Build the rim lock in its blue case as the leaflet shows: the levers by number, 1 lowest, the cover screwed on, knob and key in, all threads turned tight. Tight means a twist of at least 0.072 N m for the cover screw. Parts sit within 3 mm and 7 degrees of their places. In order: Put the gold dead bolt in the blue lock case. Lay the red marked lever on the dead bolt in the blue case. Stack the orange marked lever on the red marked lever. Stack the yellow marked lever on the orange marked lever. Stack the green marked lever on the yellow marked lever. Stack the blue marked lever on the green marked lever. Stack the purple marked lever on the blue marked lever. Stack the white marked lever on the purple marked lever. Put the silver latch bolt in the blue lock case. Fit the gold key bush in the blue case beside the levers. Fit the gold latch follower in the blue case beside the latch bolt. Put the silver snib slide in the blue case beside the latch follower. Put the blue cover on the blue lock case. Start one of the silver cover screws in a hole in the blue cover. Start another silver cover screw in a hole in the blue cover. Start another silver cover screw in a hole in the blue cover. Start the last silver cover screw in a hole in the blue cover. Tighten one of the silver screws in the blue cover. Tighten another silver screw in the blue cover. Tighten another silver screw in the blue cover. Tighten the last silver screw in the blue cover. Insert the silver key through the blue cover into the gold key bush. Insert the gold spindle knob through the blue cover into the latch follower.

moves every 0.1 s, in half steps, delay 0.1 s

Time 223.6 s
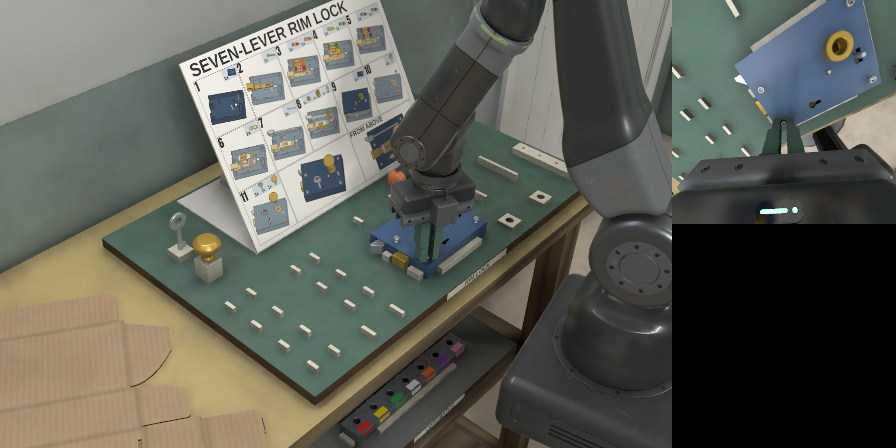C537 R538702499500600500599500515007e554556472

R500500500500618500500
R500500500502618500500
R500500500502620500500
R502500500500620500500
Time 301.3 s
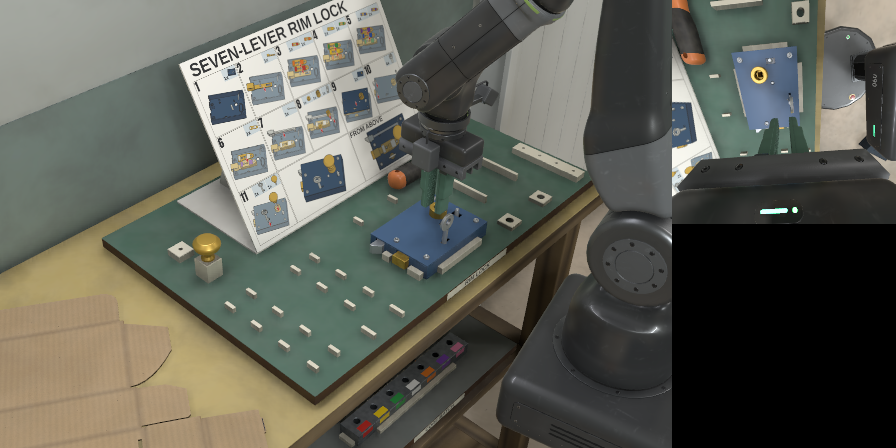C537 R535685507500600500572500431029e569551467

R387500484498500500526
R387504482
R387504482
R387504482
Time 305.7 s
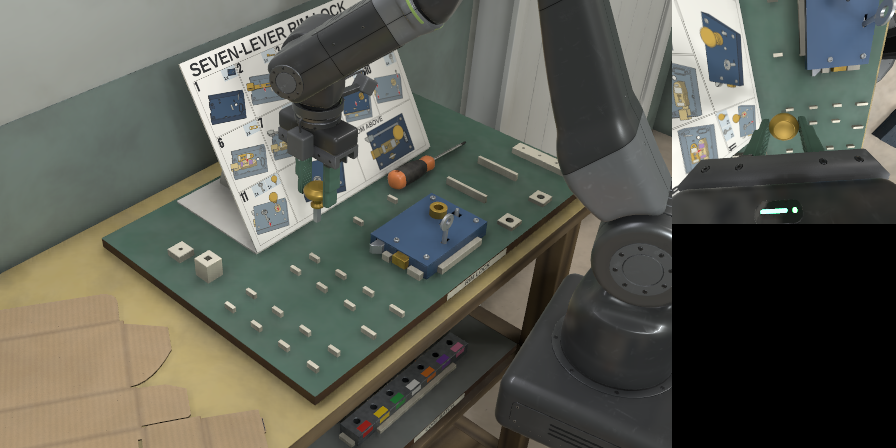C537 R506683513500600500572500431040e552557471

R599498533
R599498535500498500500
R601498535
R599498533
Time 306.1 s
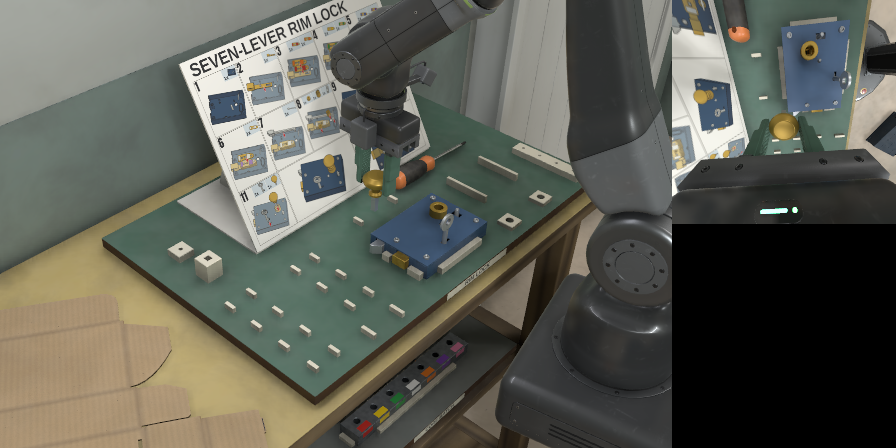C537 R525683520499600500572500431040e563554474

R593500532
R585504530
R564510523
R541512513
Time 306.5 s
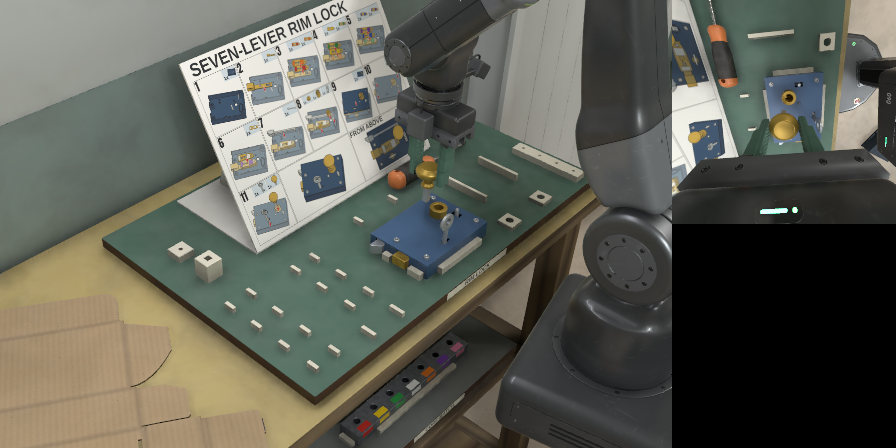C537 R544685526499600500572500431040e569552476

R517508506
R506502501
hold
hold
R500504498502500498500
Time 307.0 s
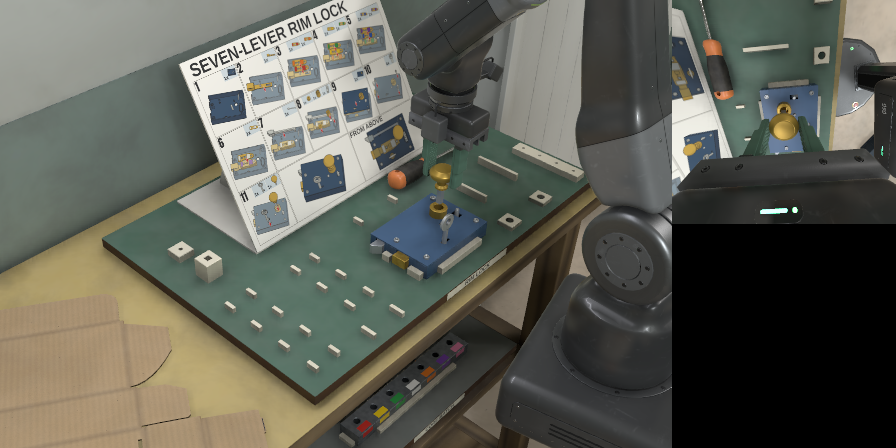C537 R545686527500600500572500431040e569553477

R498510498
R498514498500500498500
R500516500
R500520500
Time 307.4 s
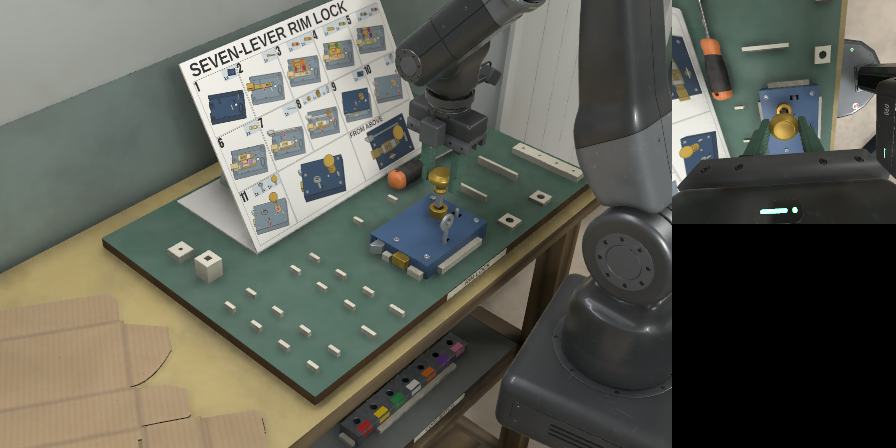C537 R545689526501600500573499431040e567554479

R502522498
R500524498
R500522498
R500512498
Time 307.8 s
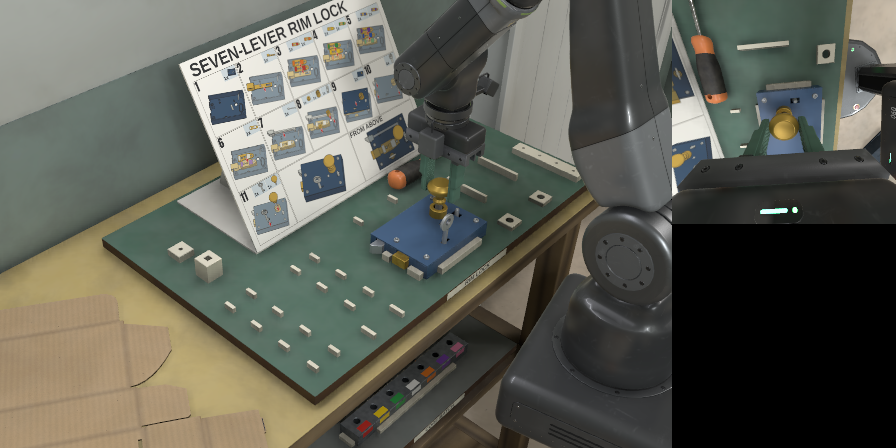C537 R545694526501600500573499431040e563556483

R502504498
hold
hold
R500498498500500500512
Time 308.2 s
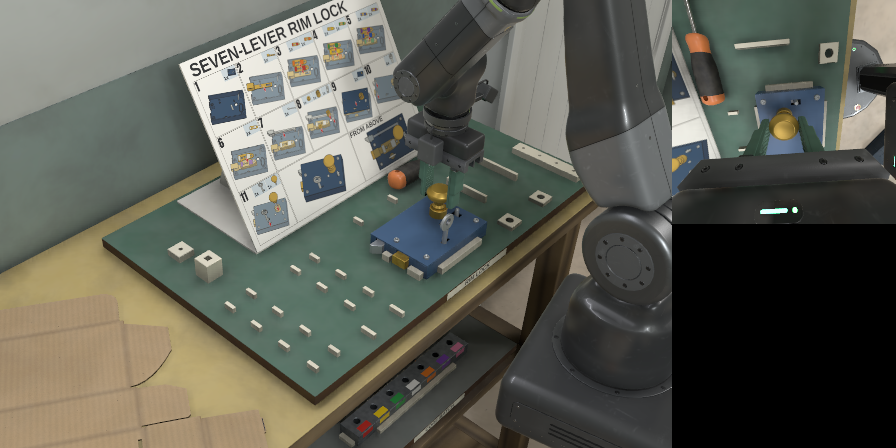C537 R545695526501600500573499431040e563556484

hold
hold
hold
hold
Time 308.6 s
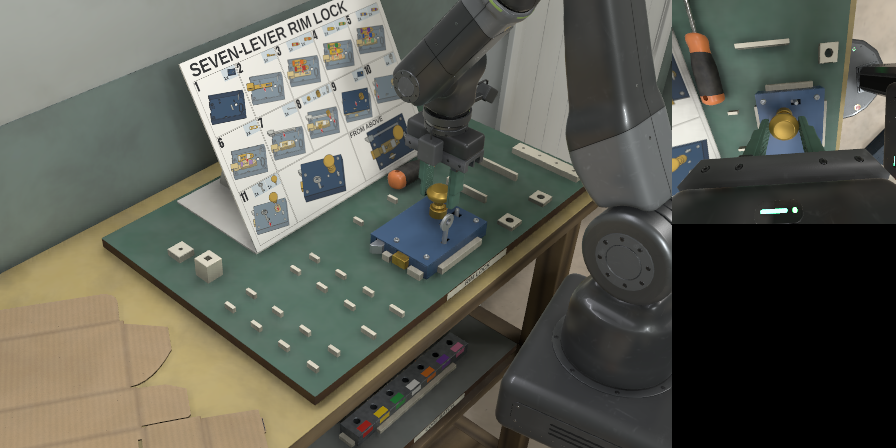C537 R545695526501600500573499431052e563556483

hold
R502498500
R502490500
R500478498
R500466498
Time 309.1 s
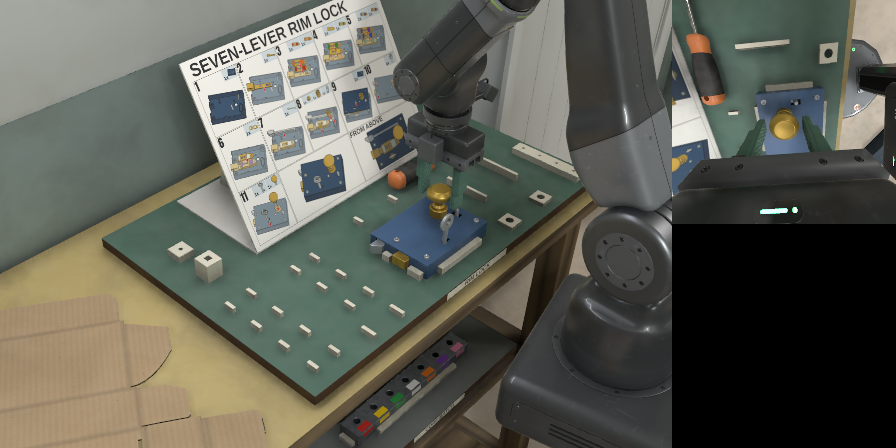C537 R545693526501600500572499431052e564555482

R500458498
R502446498
R505436494
R520432482
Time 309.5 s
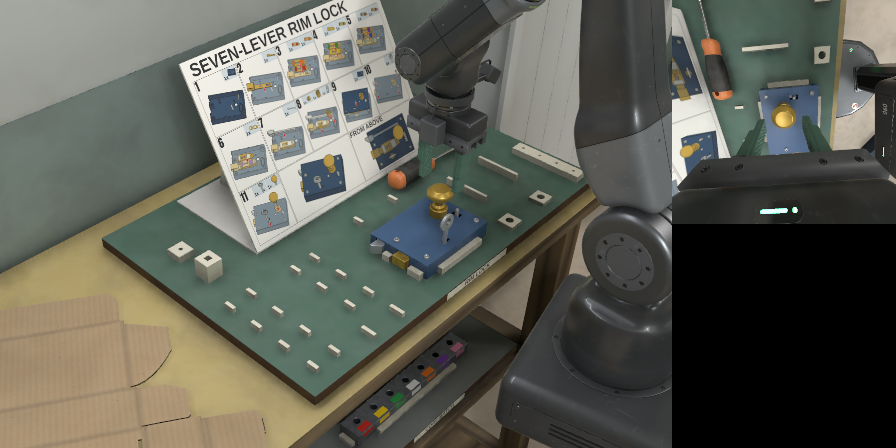C537 R545682526501600500572499431052e572551474

R534438468
R545456457500500502500
R547474455
R540486462
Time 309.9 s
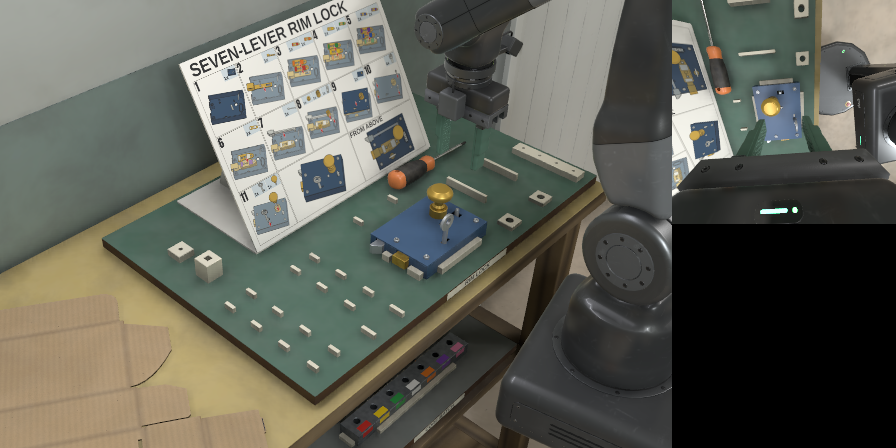C537 R554672518500600501573500431052e585547461

R527492473
R514496485
hold
hold
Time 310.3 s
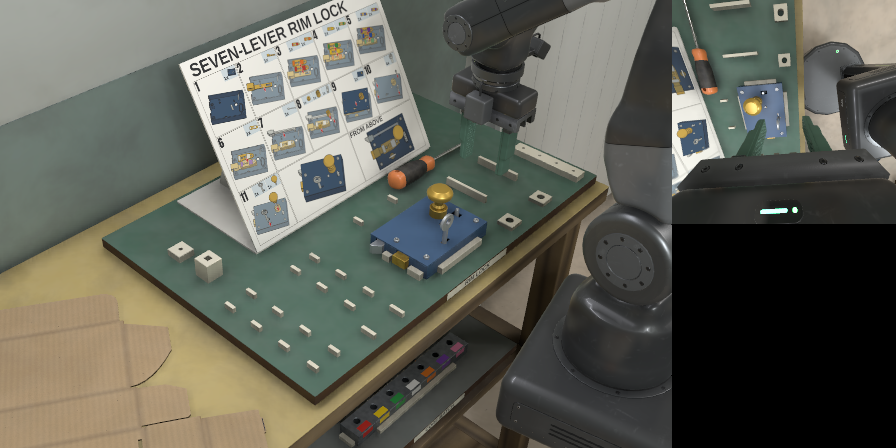C537 R557670514500600501573500431052e589546457

hold
hold
hold
hold
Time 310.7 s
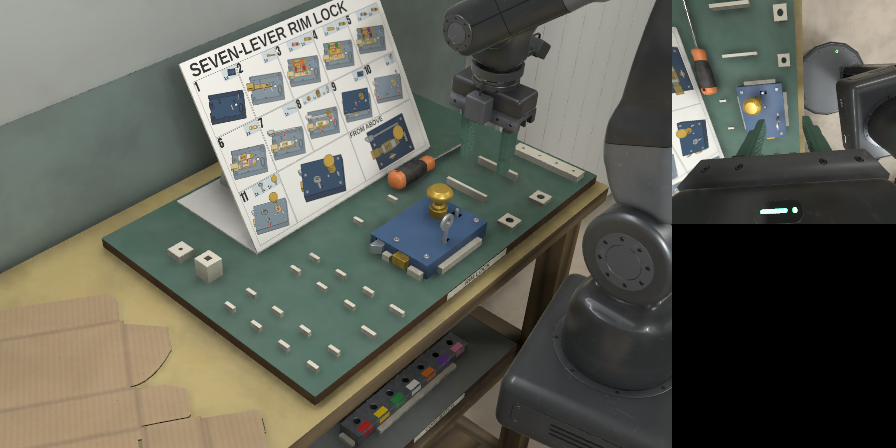C537 R557670514500600500573500431052e589546457

hold
hold
hold
hold
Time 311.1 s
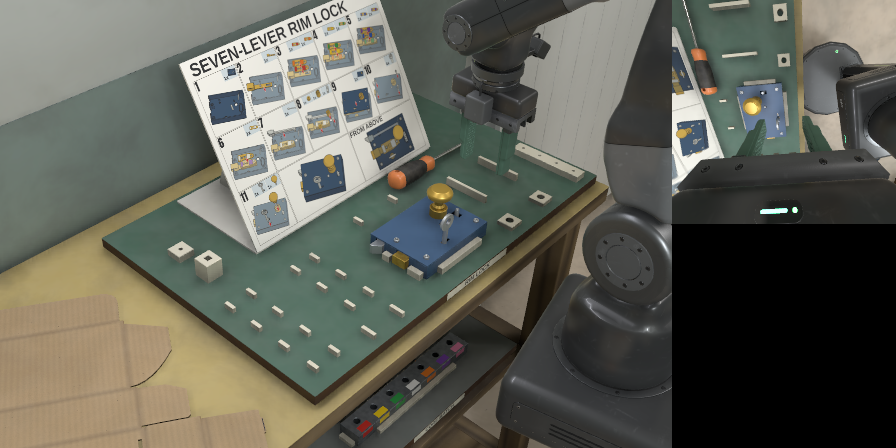C537 R557670514500600500573500431052e589546457

hold
hold
hold
hold
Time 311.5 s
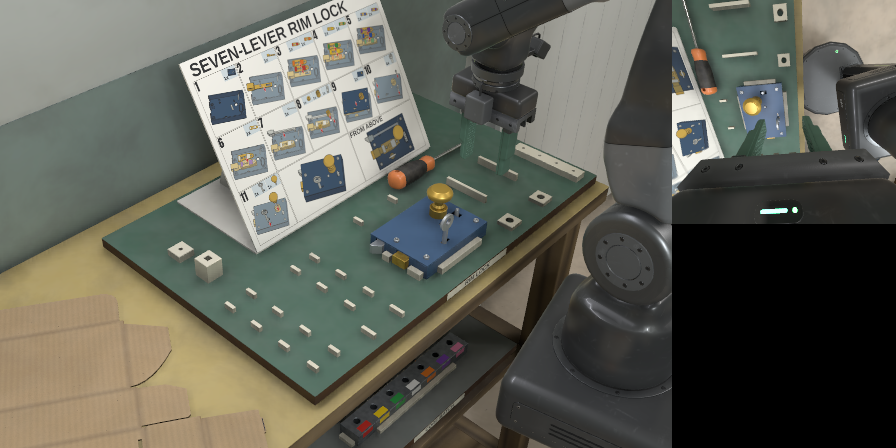C537 R557670514500600500573500431052e589546457

done
